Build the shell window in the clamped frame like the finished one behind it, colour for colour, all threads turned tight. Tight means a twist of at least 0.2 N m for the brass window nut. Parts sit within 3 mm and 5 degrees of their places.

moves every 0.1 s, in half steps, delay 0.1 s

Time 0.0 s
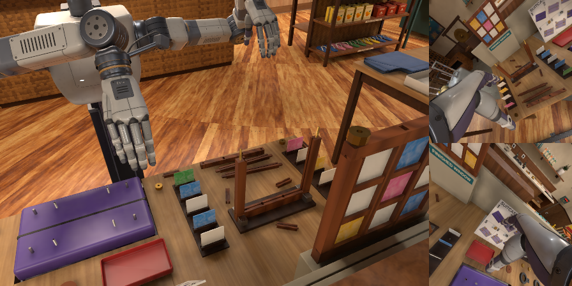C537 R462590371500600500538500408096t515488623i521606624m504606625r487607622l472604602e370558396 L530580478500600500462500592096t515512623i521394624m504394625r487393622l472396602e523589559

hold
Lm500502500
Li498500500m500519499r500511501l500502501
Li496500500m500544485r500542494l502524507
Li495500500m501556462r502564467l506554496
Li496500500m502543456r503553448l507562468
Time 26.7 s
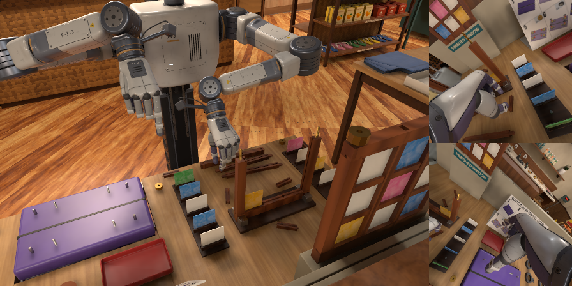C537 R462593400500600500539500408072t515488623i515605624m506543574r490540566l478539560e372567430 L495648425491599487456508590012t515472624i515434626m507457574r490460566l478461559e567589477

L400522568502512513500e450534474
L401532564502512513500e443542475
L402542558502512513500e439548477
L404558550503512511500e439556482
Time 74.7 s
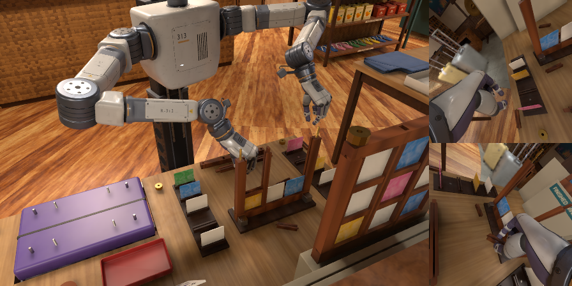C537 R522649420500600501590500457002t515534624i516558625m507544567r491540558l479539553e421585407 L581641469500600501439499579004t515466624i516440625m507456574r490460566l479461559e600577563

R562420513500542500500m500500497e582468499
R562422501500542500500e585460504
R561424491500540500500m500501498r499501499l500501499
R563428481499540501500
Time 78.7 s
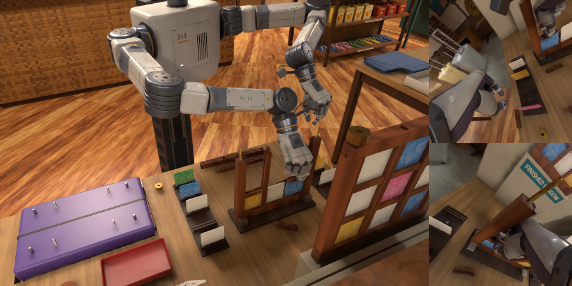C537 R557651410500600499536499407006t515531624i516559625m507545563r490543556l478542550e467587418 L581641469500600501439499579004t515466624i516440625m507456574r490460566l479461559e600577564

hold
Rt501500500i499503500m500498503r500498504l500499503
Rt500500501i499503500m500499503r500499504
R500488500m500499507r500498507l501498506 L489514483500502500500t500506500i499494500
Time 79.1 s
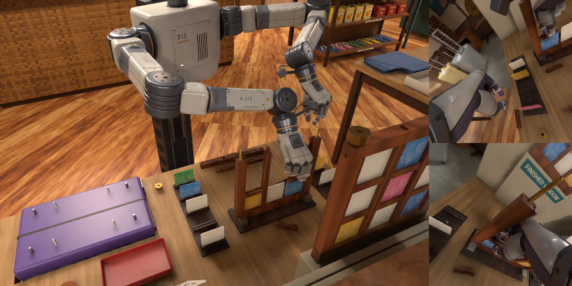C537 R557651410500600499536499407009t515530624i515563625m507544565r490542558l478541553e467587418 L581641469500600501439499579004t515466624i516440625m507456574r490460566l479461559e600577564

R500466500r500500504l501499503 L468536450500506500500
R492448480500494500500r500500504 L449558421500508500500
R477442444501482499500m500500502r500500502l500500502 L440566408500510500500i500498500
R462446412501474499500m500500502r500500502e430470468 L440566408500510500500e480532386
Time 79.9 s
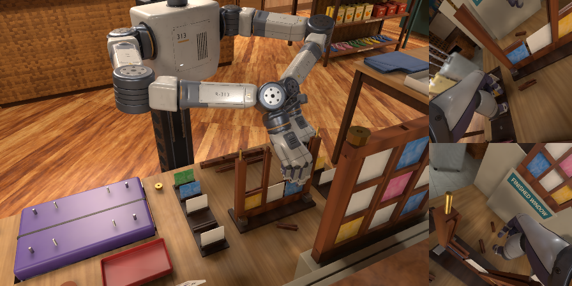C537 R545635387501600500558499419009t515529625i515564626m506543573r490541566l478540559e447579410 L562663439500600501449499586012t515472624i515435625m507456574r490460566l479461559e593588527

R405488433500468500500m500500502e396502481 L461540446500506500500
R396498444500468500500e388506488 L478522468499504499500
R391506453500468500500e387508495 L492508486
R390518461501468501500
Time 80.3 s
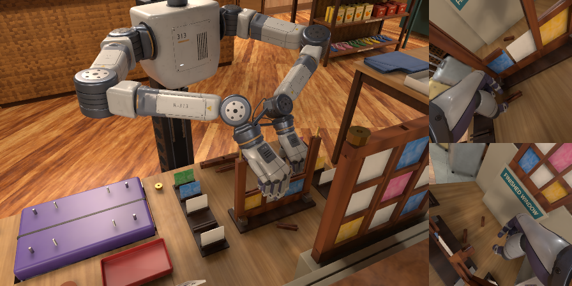C537 R526634375500600500574500433009t515529625i515564626m506543574r490540566l478540559e426580407 L557669431500600501452499587012t515472624i515435625m507456574r490460566l479461559e588592519

R390524467501468501500
R389534471501470501500
R389536474500472500500
R411530480500478500500 L499500501
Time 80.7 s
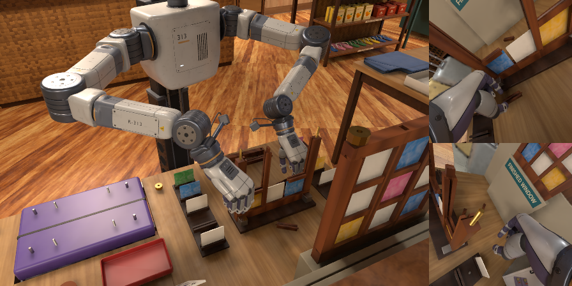C537 R504640369500600500586500449009t515529625i515564626m506543574r490540566l478540559e406584409 L557669431500600500452500587012t515472624i515435625m507456574r490460566l479461559e588592519

R452516491
hold
hold
hold
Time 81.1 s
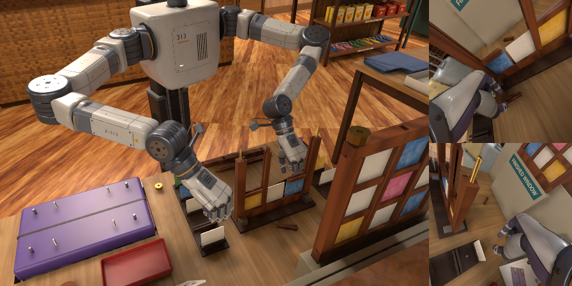C537 R498642368500600500589500454009t515529625i515564626m506543574r490540566l478540559e401585411 L557669431500600500452500587012t515472624i515435625m507456574r490460566l479461559e588592519

L500518500
L500534500
L501540501
L503526500t500495500i500504500
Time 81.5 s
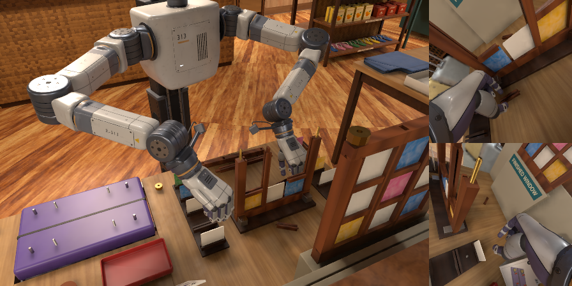C537 R498642368500600500588500453009t515529625i515564626m506543574r490540566l478540559e402585411 L557674431500600500452500587012t515472624i515435625m507456574r490460566l479461559e588596519

L501516501
Li500504500
L500502500t500496500i500504500
Lt500497500i500504500
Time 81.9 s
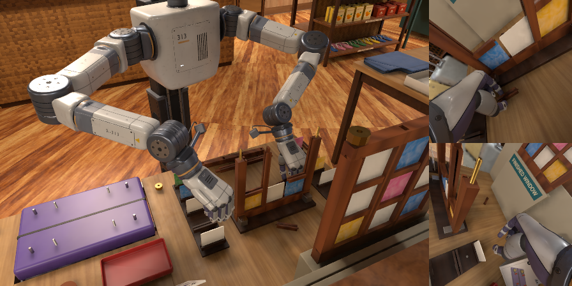C537 R498641368500600500588500453009t515529625i515564626m506543574r490540566l478540559e402585411 L557676432500600500452500587005t515467624i515439625m507456574r490460566l479461559e587597519

Lt500497500i500505500
Lt500499499i500503499
Lt501493498i501507497m500500499r500499498l500500499
L496484499t501488496i502512495m500500497r500500497l501500497
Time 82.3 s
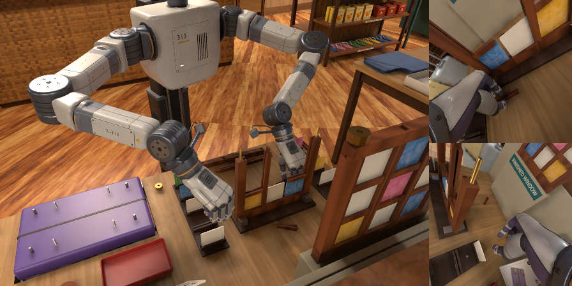C537 R498642368500600500588500453009t515529625i515564626m506543574r490540566l478540559e402585411 L557676431500600500452500587003t515467624i516441625m507456574r490460566l479461559e587597519

L490448493500502500500t502486496i502512496e502466493
L480414485500504500500m500500497r500500497e502450490
L472398480500506500500m500500497r500500497l501500497e497438483
Re501492499 L465396475500506500500i502512496m500500497
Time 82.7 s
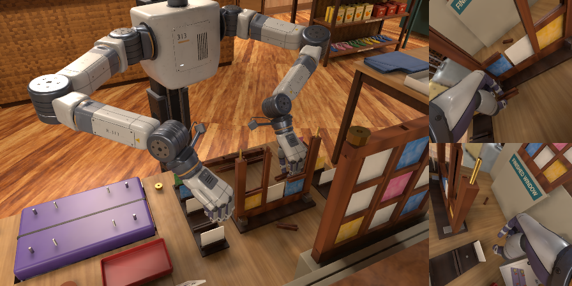C537 R499642368500600500588500453009t515529625i515564626m506543574r490540566l478540559e402585411 L554663429500600500453500588002t515465624i516441625m507456570r491460562l479461556e588589517

L462392472500506500500m500500497r500500497
L464392468m500500497r499500497l500500498
L467394465500506500500
L474394456500506500500m500500497r500499497l500499498
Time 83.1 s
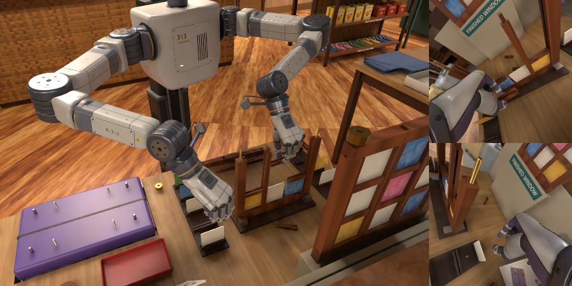C537 R498641368500600500589500453009t515529625i515564626m506543574r490540566l478540559e402584411 L547642423500600500456500590002t515465624i516441625m507456567r490460559l479461553e585578512

L481396449500506500500e474444473
L488400442501506501500m500500497l500499499
L491402436500506500500
L495420443500504500500m500499498r499499499l500499499
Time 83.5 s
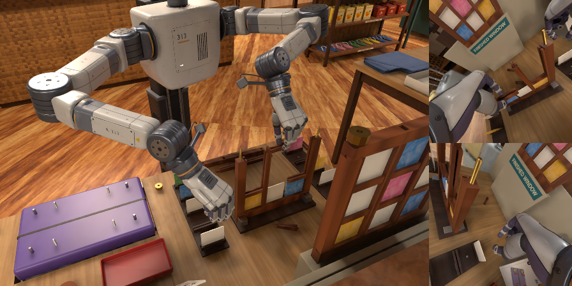C537 R498641368500600500588500453009t515529625i515564626m506543574r490540566l478540559e402583411 L544622413500600501460499592002t515465624i516441625m507456564r491459557l479460552e579569506

L497442456
L499464470500502500500
L499474479r500498499l500499500
L500484486
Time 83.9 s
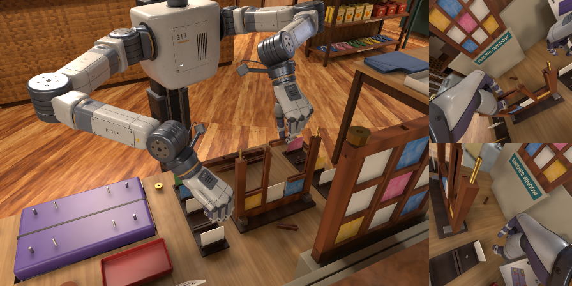C537 R498642368500600500588500453009t515529625i515564626m506543574r490540566l478540559e402583411 L544613405500600501462499592002t515465624i516441625m507455563r490458556l478459551e574566502

L499492493
hold
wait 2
L503502500499498501500
L504502501499496501500
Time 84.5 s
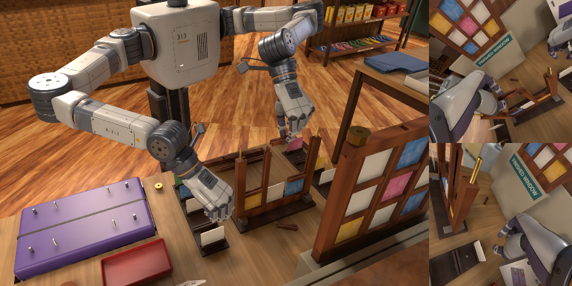C537 R499642368500600500589500453009t515529625i515564626m506543574r490540566l478540559e402583411 L543612405500600500462500592002t515465624i516441625m507455563r490457556l478458551e574566501

L503508500499496501500
L501514501
L500518500
L500518500
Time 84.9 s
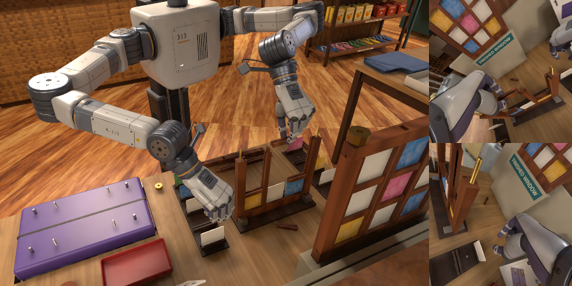C537 R498642368500600500588500453009t515529625i515564626m506543574r490540566l478540559e402583411 L544614405499600500460500592002t515465624i516441625m507455563r490457556l478458551e574567501

L500520500
L497526500e499506496
L500550500e500516494
L499574499e503532497
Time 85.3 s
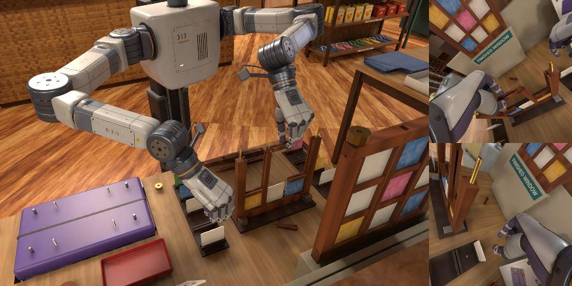C537 R498641368500600500588500453009t515529625i515564626m506543574r490540566l478540559e402583411 L544618405499600500460500592002t515465624i516441625m507455563r490457556l478458551e574569501

L500598500e502548493
L500604500e501550496
L500606500
L500602500
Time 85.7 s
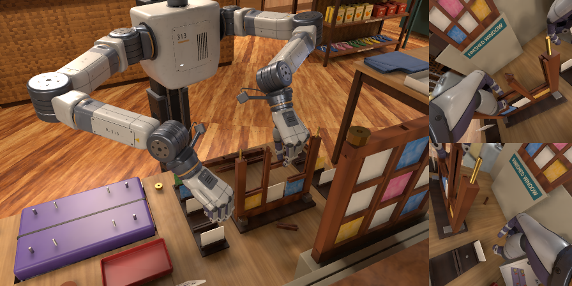C537 R499642368500600500588500453009t515529625i515564626m506543574r490540566l478540559e402584411 L544637405499600500460500592002t515465624i516441625m507455563r490457556l478458551e574578500

L497578500
L497548500
L499522499
L499510499
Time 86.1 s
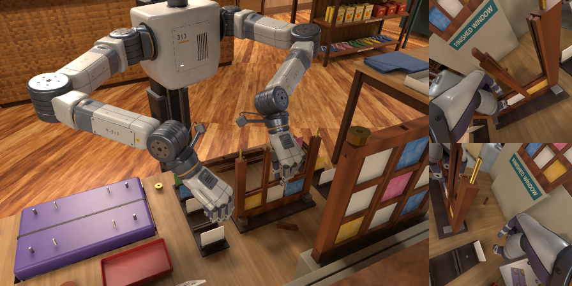C537 R499642368500600500588500453009t515529625i515564626m506543574r490540566l478540559e402583411 L543650404499600500460500592002t515465624i516441625m507455563r490457556l478458551e574585499

hold
L500502500
hold
hold
hold
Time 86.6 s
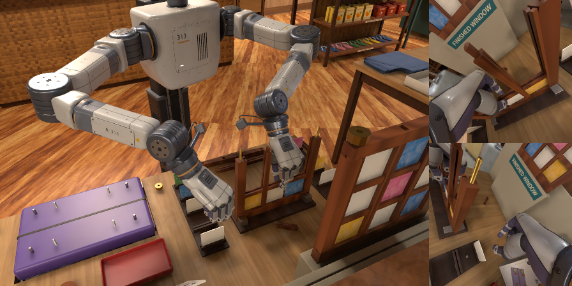C537 R498642368500600500588500453009t515529625i515564626m506543574r490540566l478540559e402583411 L543651404499600500460500592003t515465624i516441625m507455563r490457556l478458551e574585499

Lt501493498i501506498
L500500500t501500500i500501500
Lt500502500i500498500
Lt500504500i500496500
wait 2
Li499499500m500500502r500501502l500500502
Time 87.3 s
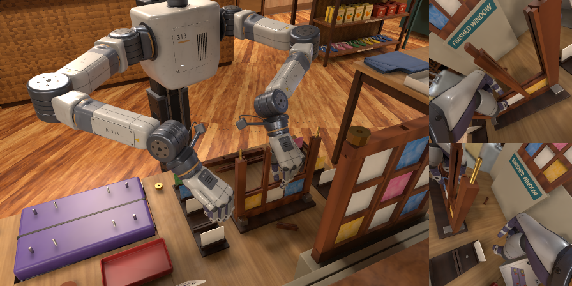C537 R498642368500600500588500453009t515529625i515564626m506543574r490540566l478540559e402583411 L543651404499600500460500592009t515469624i516437625m507455563r490457556l478458551e574585499

Lt500501500i499499500m500501507r500502506l500501503
L499488501t500504500i499497500m500501505r500502505l501503505
L499464501i500497500m499501508r500503505l501502505
L487460521r500502503l500500503e511472509
